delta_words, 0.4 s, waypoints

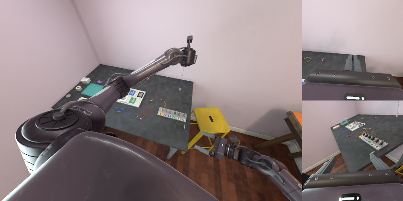R 294 620 190, -75 39 53, 64 22 74, 110. L 219 347 624, 25 49 84, 96 1 -29, 4. Base. Camera 1537, 0 78 62, 100 0 0

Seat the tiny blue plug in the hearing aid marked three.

R right 1 L right 1 away 1 tipaway 0 close 4 B500500500
